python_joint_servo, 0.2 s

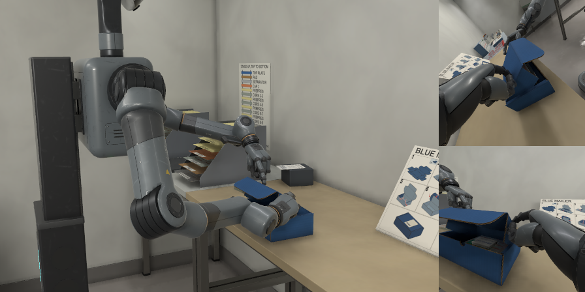R joints -8 39 -34 110 46 2 15, 513 -109 887, 38 69 -61, 83 4 56, 0, tips 36 74 99, 29 110 121, 6 40 65, -13 38 59. L joints 42 52 -53 68 -63 63 94, 572 149 924, 1 -15 -99, -5 99 -15, 0, tips 35 -77 95, 30 -110 120, 6 -40 64, -13 -38 60. Torso joints 737. Base. Camera -190 -1277 1344, 39 90 -18, 92 -40 -2
right.servo_j([-0.147, 0.689, -0.585, 1.917, 0.809, 0.032, 0.263])
right.gripper.move(0.000)
right.move_thumb(0.036, 0.074, 0.099)
right.move_index(0.029, 0.110, 0.121)
right.move_middle(0.006, 0.040, 0.065)
right.move_ring(-0.013, 0.038, 0.059)
left.servo_j([0.740, 0.901, -0.926, 1.181, -1.096, 1.091, 1.645])
left.gripper.move(0.000)
left.move_thumb(0.035, -0.077, 0.095)
left.move_index(0.030, -0.110, 0.120)
left.move_middle(0.006, -0.040, 0.064)
left.move_ring(-0.013, -0.038, 0.060)
torso.move(0.737)
base.move(0.000, 0.000, 0.000)

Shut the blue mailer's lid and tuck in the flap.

right.servo_j([-0.225, 0.745, -0.542, 2.065, 0.708, -0.084, 0.211])
right.move_thumb(0.035, 0.076, 0.097)
right.move_index(0.030, 0.108, 0.121)
right.move_middle(0.006, 0.040, 0.066)
left.servo_j([0.745, 0.894, -0.941, 1.220, -1.119, 1.065, 1.686])
left.move_thumb(0.035, -0.078, 0.095)
left.move_index(0.029, -0.110, 0.120)
